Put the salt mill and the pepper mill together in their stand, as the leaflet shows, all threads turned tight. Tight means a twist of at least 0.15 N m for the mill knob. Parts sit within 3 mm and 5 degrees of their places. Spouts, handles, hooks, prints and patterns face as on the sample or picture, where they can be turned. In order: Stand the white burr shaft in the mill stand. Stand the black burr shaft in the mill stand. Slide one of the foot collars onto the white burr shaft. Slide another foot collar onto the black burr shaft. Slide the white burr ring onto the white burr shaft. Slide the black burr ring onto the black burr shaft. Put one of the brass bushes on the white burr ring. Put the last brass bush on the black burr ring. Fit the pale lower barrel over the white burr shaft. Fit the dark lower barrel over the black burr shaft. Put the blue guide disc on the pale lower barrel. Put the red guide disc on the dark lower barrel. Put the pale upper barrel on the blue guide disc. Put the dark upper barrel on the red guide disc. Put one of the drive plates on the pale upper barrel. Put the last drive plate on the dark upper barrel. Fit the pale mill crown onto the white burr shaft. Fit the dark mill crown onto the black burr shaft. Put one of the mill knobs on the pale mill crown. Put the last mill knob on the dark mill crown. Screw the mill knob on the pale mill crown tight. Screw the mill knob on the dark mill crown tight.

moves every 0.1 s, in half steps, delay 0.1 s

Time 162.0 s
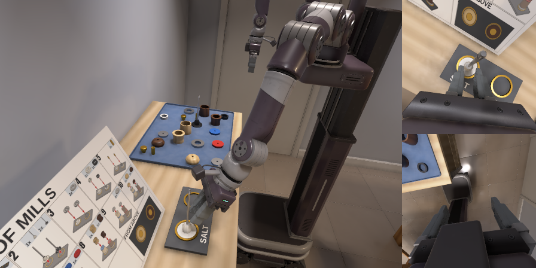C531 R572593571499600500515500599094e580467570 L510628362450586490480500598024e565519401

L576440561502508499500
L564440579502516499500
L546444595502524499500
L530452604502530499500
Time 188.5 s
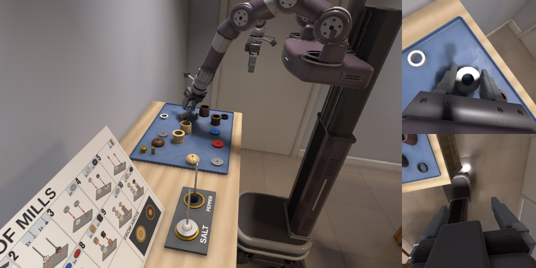C531 R573593572499600500515500599094e580467570 L497633534470586541581500559049e544523495

L507446397499482498500
L506450392499480498500
L506454392499478498500
L507456389500476500500
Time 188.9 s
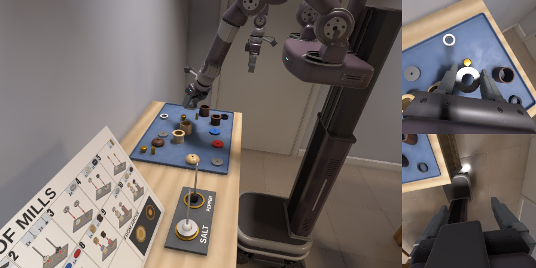C531 R573593572499600500515500599094e580467570 L498622512465586537573500568049e547509482

L507458389500476500500
L509460388499478498500
L507462387499478498500
L506464388499476498500
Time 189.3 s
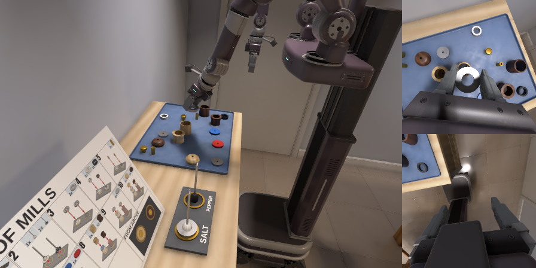C531 R573593572499600500515500599094e580467570 L499612486459586530559500580049e551497464

L506466388500476500500
L506466388498476501500
L507466387497476500500
L507470387499478498500
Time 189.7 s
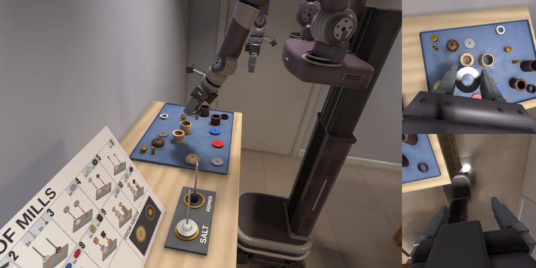C531 R573593571499600500515500599094e580467570 L500605461455586523544500590049e555491451

L507472387500478500500
L505474383498476501500
L506476385497476500500
L508478384499476498500
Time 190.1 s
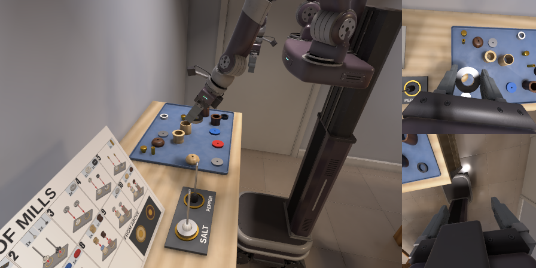C531 R573593571499600500515500599094e580467570 L501600440452586516531499595049e557487442

L508480384500476500500
L508484381498478501500
L508488381498480501500
L509494385497484500500
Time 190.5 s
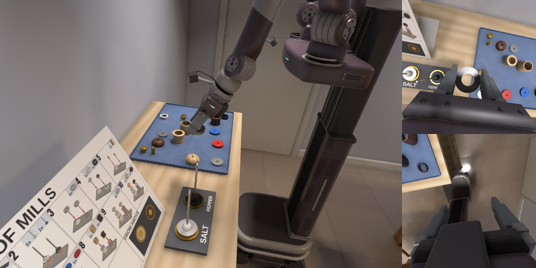C531 R573593571499600500515500599094e580467570 L502596415450586508515499599049e559486429

L509506393497490500500
L507516407
L505520438
L504520468
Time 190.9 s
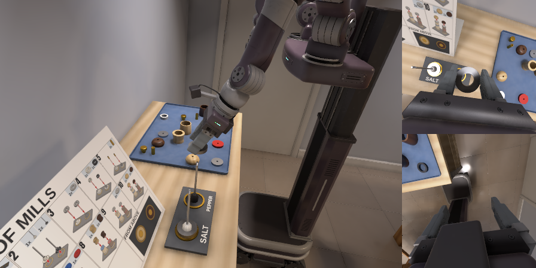C531 R573593571499600500515500599094e580467570 L504598390450586504508499600049e561492415

L503510488
L503500498
hold
hold
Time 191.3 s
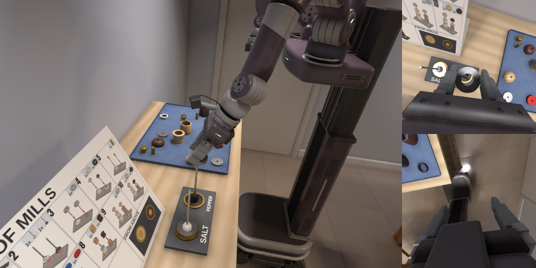C531 R573593571499600500515500599094e580467570 L504601387450586504507500600049e561494413

L503512500
L503530500
L502556503
L502578503500498500500
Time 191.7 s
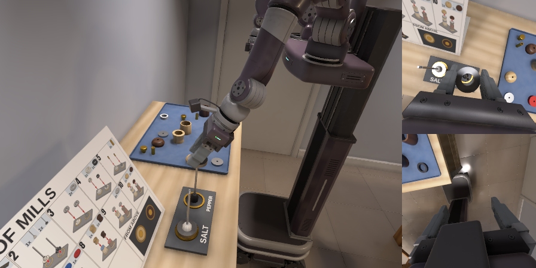C531 R573593571499600500515500599094e580467570 L504606387450586504507500600049e560500412

L501590502
L504594502
L504590502
L504582502
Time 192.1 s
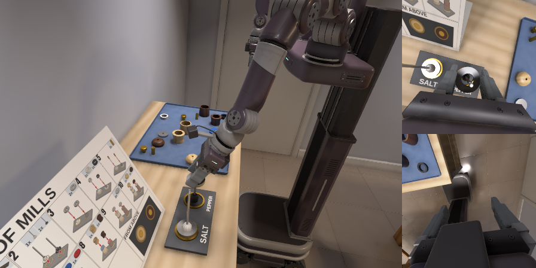C531 R573593571499600500515500599094e580467570 L504623388450587504507499600049e558514410

L503562500
L503540500
L503522500
L503512500
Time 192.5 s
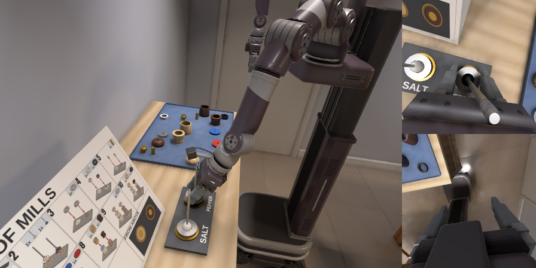C531 R573593571499600500515500599094e580467570 L504638388450586504507500600049e558529410

hold
L501498502
hold
hold
L501498502500500500514
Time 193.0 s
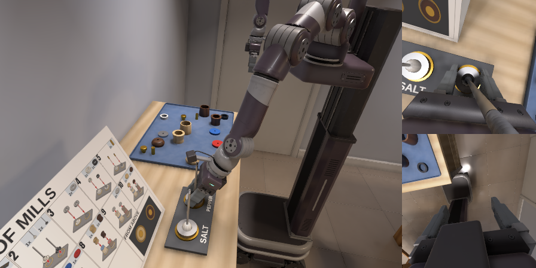C531 R573593571499600500515500599094e580467570 L504640388450586503506500600049e558530410

hold
hold
hold
L506494501
L518488502
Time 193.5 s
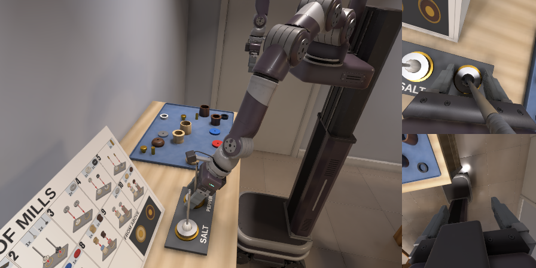C531 R573593571499600500515500599094e580467570 L504640388450587503506500600063e558530410

L534478503
L559462510e526450489
L577450521501502502500
L575446547
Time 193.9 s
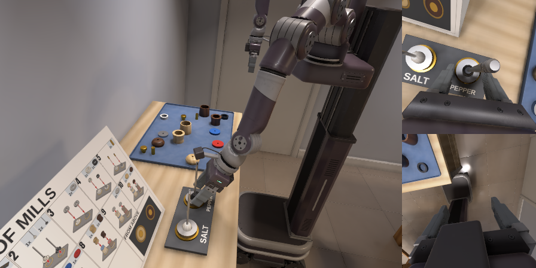C531 R573593571500600500515500599094e580467570 L513634388450586503506500600063e563519409

L558450574502504499500
L523462597500508497500
L495474610502512499500
L475486613502514499500
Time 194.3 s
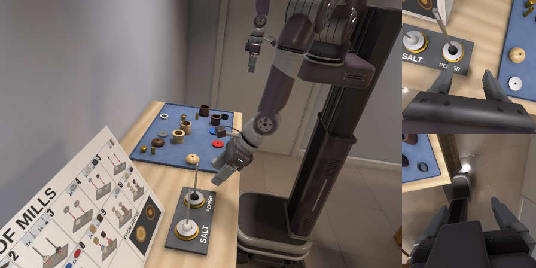C531 R573593571499600500515500599094e580467570 L522625404450586505510500599063e565508419

L464494612500514500500
L459498608501514502500
L456498607503514500500
L452500605502514499500
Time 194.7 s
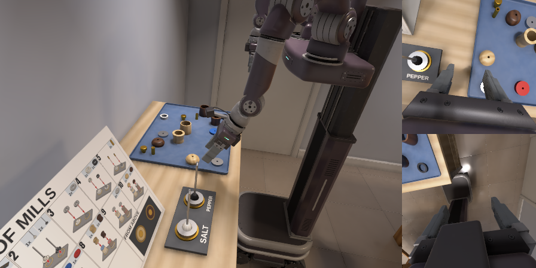C531 R572593571499600500515500599094e580467570 L515624425451587509519500598063e560507430

L451504604500516500500
L451504604501516502500
L451504604501514502490
L448504603501514502500
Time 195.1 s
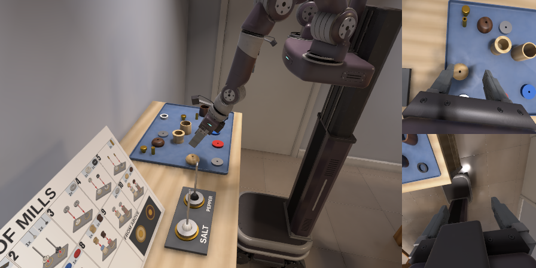C531 R572593571499600500515500599094e580467570 L504625447453587514529500596063e553509445

L448506603501514502500
L447506602501514502500
L447504602501514502500
L449504600503514500500
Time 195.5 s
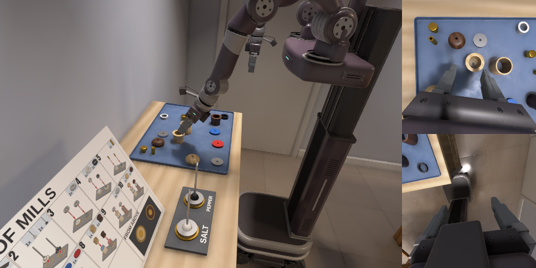C531 R573593572499600500515500599094e580467570 L491627472454587520540500592053e545514463

L448506603503514500500
L448506603500514500500
L450504605500512500500
L450504602501510502500
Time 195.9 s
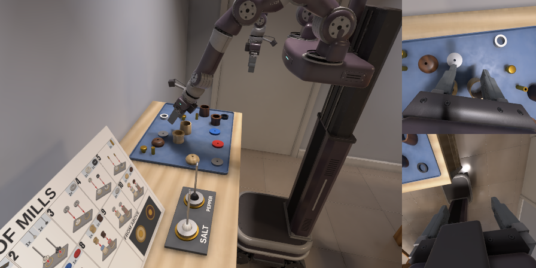C531 R573593572499600500515500599094e580467570 L482628491457587524548500588053e539517472

L451504599501510502500
L457504587
L467502570
L471500560
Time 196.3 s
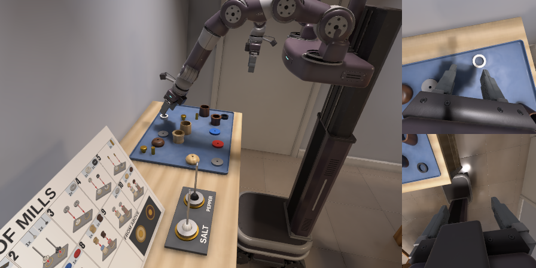C531 R572593572499600500515500599094e580467570 L471630513459587527553499585053e533523487

L478500545
L484498529501500502500
L492498513
hold
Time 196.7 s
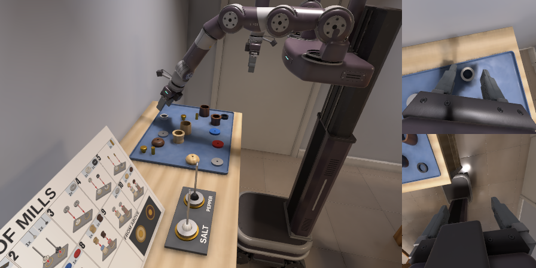C531 R573593572499600500515500599094e580467570 L467630521458587527553499585053e533527490

hold
hold
hold
hold
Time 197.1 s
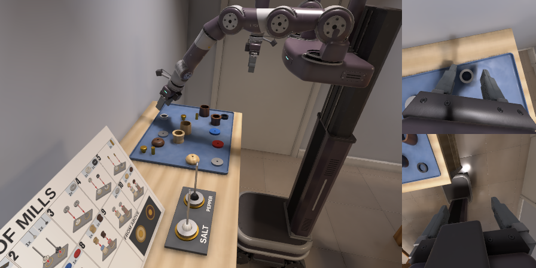C531 R573593572499600500515500599094e580467570 L467630522458587527553499585053e533527491

L505498497
hold
hold
L505520497
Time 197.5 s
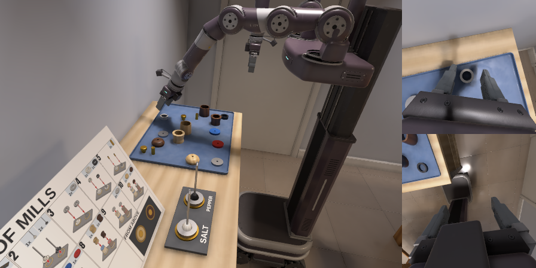C531 R573593572499600500515500599094e580467570 L467630522458587527553499585053e533527491

L505542497
L503554498
L502552499
L502534499
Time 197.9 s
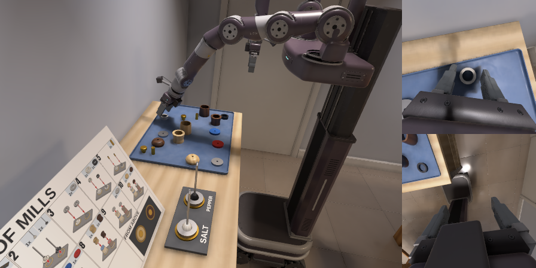C531 R573593572499600500515500599094e580467570 L467640522458587527553499585053e534536490

L502514499
hold
hold
hold
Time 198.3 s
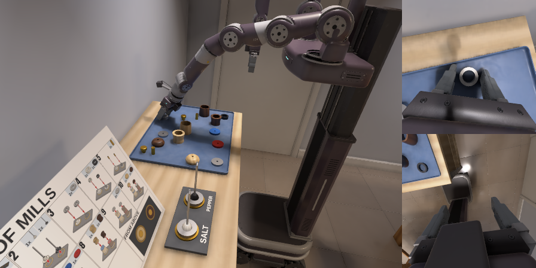C531 R573593572499600500515500599094e580467570 L467643522458587527553499585053e535542490

L502498499500500500460
L503500498500500500460
L503500498500500500460
L504498499500500500490
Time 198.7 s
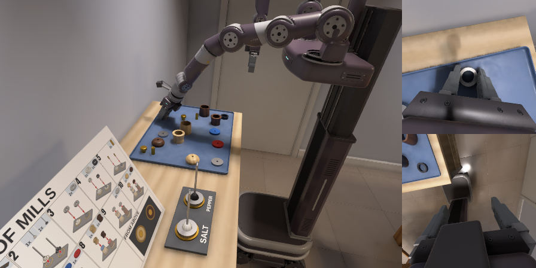C531 R573593572499600500515500599094e580467570 L467643522458587527553499585037e536542490

L504498499500500500490
L502498499501500502490
hold
hold
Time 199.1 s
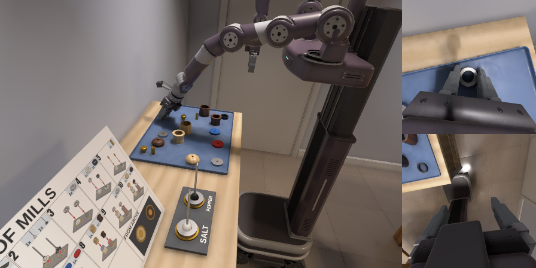C531 R573593572499600500515500599094e580467570 L467643522458587527553499585037e535542490

hold
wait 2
L508486487
L513474473
L518468460
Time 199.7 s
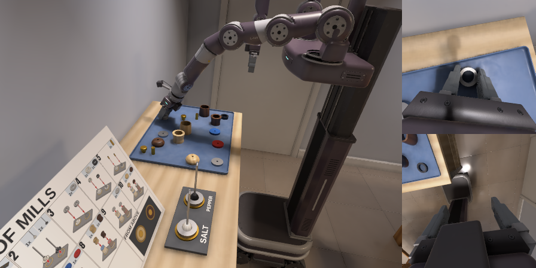C531 R573593572499600500515500599094e580467570 L467642520458586527553499585037e535540489

L524468451499500498500
L527468449
L530466439500496500500
L537460422500492500500
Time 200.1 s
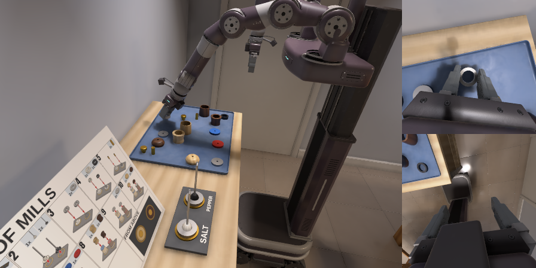C531 R573593572499600500515500599094e580467570 L472634509457586527552499585037e535527483

L543454405499490498500
L544454400499486498500
L543456398499482498500
L542458397500482500500
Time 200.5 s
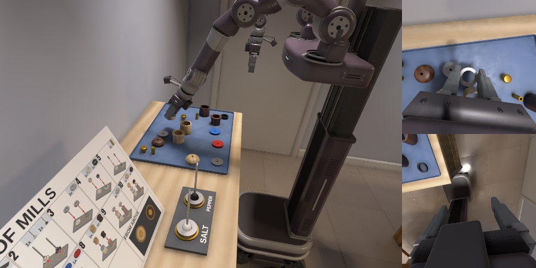C531 R573593572499600500515500599094e580467570 L480625488455586522543499590037e542516471

L540460395500482500500
L540462395499482498500
L539462396499482498500
L537464397499482498500
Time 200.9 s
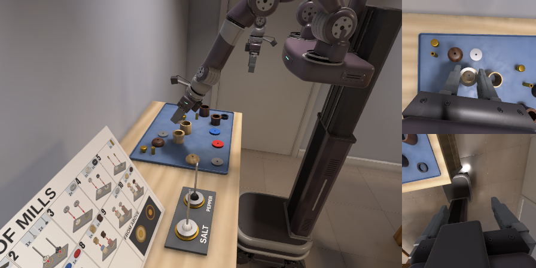C531 R573593571499600500515500599094e580467570 L488616465452586516531499595037e550506459

L538464394500482500500
L538466394500482500500
L535466394499480498500
L535466394499480498500
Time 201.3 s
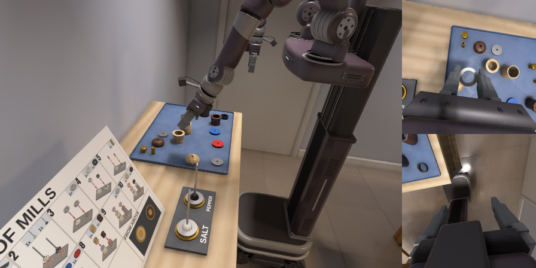C531 R573593571499600500515500599094e580467570 L494610445450586511520499598037e555500450

L534468392499482498500
L532470391500482500500
L532470391500482500500
L530472390499482498500
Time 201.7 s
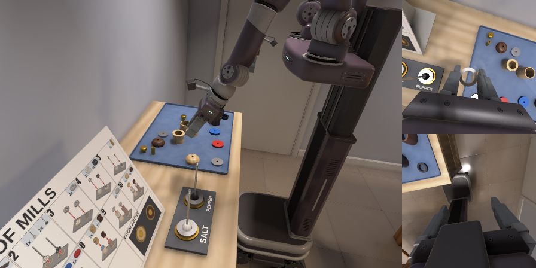C531 R573593571499600500515500599094e580467570 L502603419449586503505499600037e561492434

L527472390499480498500
L525474387500480500500
L523478385498482501500
L519482386497482500500
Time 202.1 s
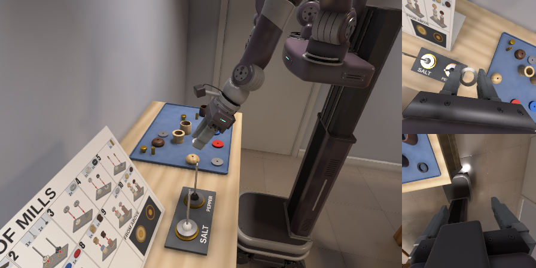C531 R573593571499600500515500599094e580467570 L506598398450586498492498600037e563489425

L512484386497482500500
L505490383500486500500
L493498390498490501500
L479510405
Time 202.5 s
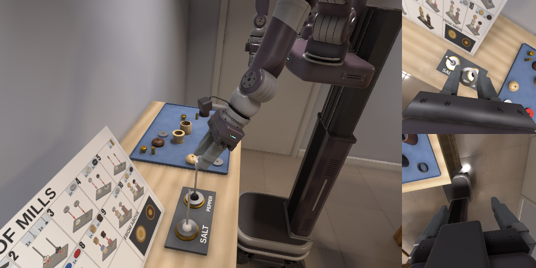C531 R573593571499600500515500599094e580467570 L508596373451587492482498598037e565491412

L470516428
L473516455
L482510481
L492502496
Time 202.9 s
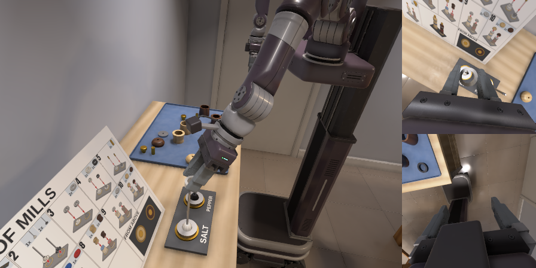C531 R573593571499600500515500599094e580467570 L502601360451587491481499598037e562503404

hold
L503496500
hold
L501506502
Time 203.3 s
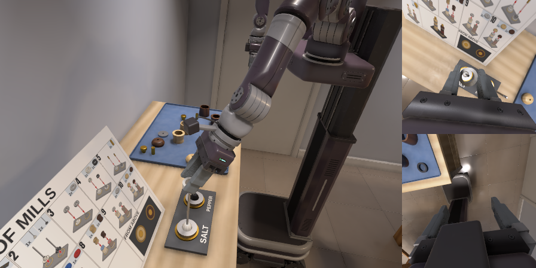C531 R573593571499600500515500599094e580467570 L502601359450586490480500598037e562503404

L501524502
L502550503
L504582502
L503602500
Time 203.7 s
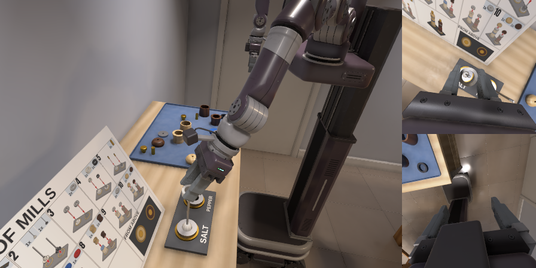C531 R573593571499600500515500599094e580467570 L501612360451587491481499598037e561513403

L501608502
L501596502
L502576503
L504550502
